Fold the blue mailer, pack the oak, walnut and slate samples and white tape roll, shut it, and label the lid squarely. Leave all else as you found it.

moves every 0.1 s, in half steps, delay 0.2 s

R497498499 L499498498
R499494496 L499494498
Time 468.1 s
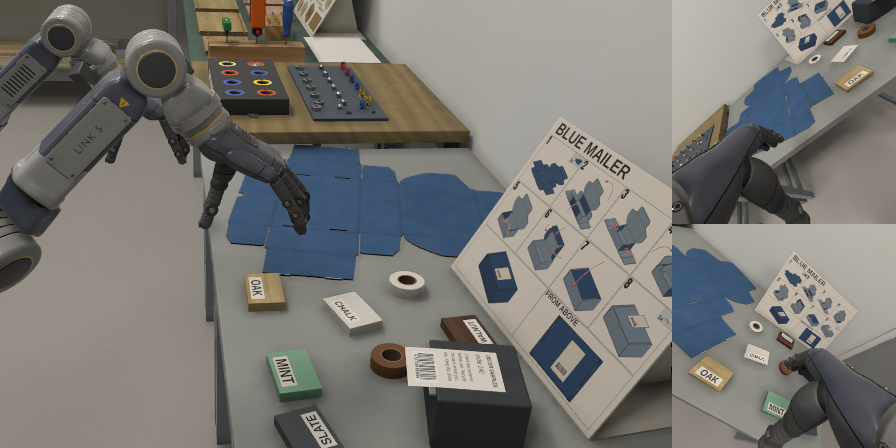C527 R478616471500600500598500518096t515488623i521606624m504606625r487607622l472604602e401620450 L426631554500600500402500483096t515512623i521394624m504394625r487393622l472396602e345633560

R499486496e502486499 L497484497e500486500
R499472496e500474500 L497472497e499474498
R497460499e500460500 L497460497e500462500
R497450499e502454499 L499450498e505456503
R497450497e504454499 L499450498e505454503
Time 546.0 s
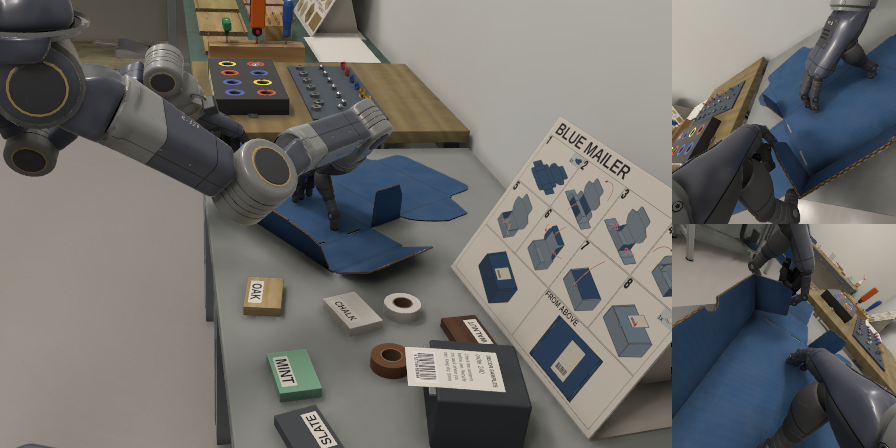C527 R499661571500600501446499584096t516482619i521610621m505614620r488614617l472611597e477610485 L456650586500600500424500435036t515488612i515418613m506456574r490460566l479461559e370640580

hold
Rt499504501i500501500 Lt502500500
Ri500500501 L491500499
Rt500505502 L476502497e481506493
Ri500499500 L465502496
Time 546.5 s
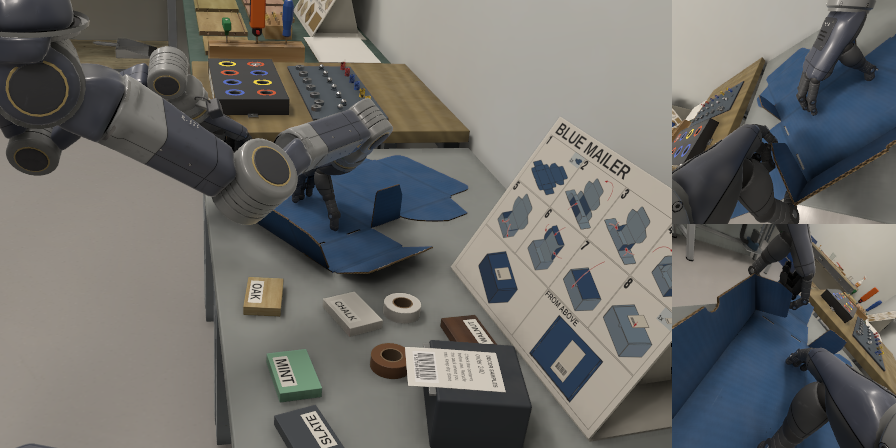C527 R499661571500600501446499584096t515483619i521610621m505615620r488614617l472611597e477610485 L457651586500600500424500435036t514488612i515418613m506456574r490460566l479461559e370639581

Rt500503501i500500499 L465502494
Rt500502500i500501499m499498501 L482500489
R497518497t500501500i500502499 L512496484t499500500
Ri500501500 L528496476
Rt500505502i500499501m499497502 L529498474
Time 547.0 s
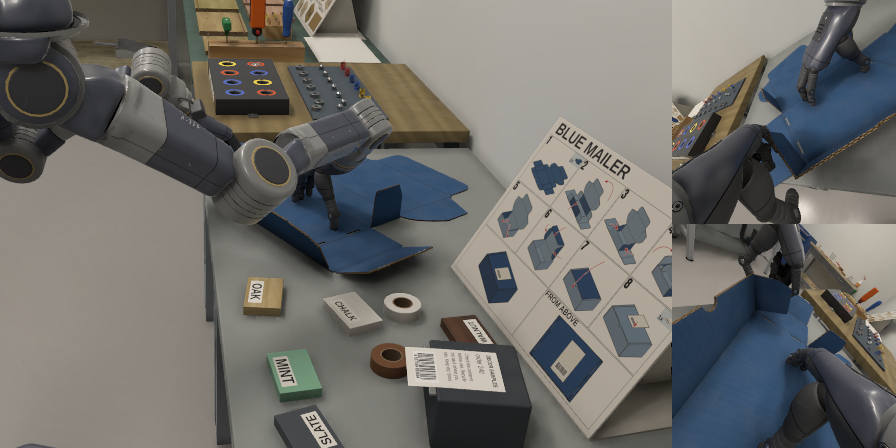C527 R499661571500600501446499584096t515482619i521610621m505614620r488614617l472611597e477610486 L451651584501600500424500435036t516489612i515418613m506456574r490460566l479461559e365642577

Rt500507502i500497501 L520500477
L509500489
Rt500505502i500499501
hold
Rt500504501i500501500
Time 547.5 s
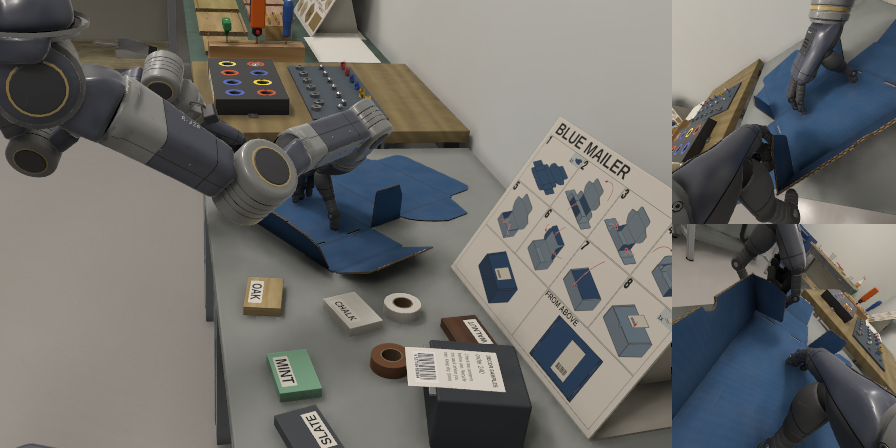C527 R499661571500600501446499584096t515483620i521609622m505614620r488614617l472611597e477610485 L456651579500600500424500435036t515488612i515418613m506456574r490460566l479461559e371640580

Rt500502501m499498501 Li499500500
Rt500501500i500502499 L502500499t501496495i501504495
Rt500500499i500502499 L510504499t502488495i502512495
Ri500502499m500499501 L520508498t502490496
L524506497t499503502i501510498
Rt500504502i500499500m500498502 L523504495t500503500i500502499
Rt500507503i500497501m499497502 L519502494t501494497i501504498m500500499r500500499l500500499
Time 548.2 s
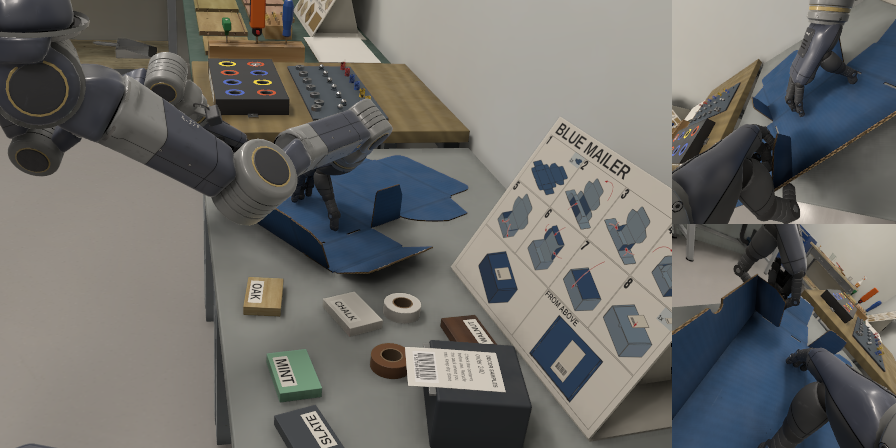C527 R499661572500600502446499584096t515482618i521611621m504614620r488614617l472611597e477610485 L458652579500600500424500435024t516481608i517427608m506456574r490460566l479461559e372639580

Rt500508503 L517502493t502484494i502509496m500500497r500500497l501500497
L515500493t502480493i502514493
Rt500507502 L510500493t502485495i502510495m500500497r500500497l501499497
Rt500505502 L505498490t502485496i501510498m500500497r500500497l501499497
Rt500504501i499500500 L505498488t503486496m500500497r500500497
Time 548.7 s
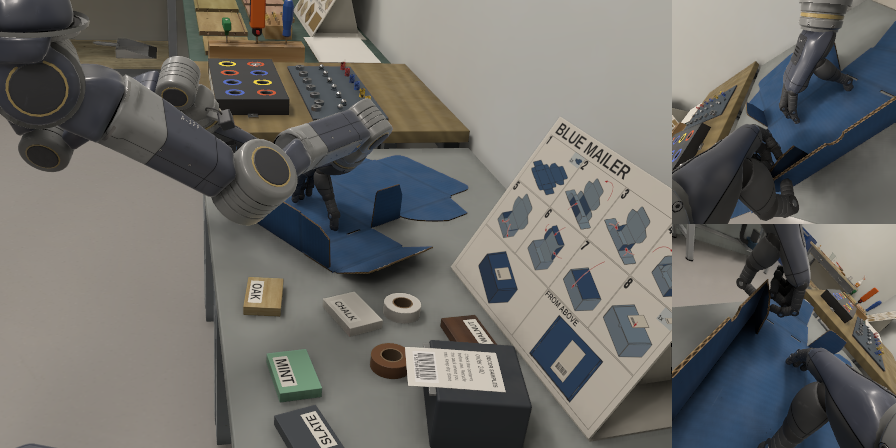C527 R499661571500600501446499584096t515482619i521609621m505614620r488614617l472611597e477610485 L463652577500600500424500435012t516474605i519439604m506456572r490460564l479461557e377637582

Rt500503501i500501500m500498501 L505500490t504486495i501506500m500500497r500500497l500500498
Rt501502501 L505502490t504485494i501506500m500500497r500500497l500500498
L505502490t504488495i500503501l500500498
Rt501501500i500501499 L505504488t503493496i499501501m500500497r500499497l500499498
Rt501500500m500500501 L503506489t503496497i499500501m500500497
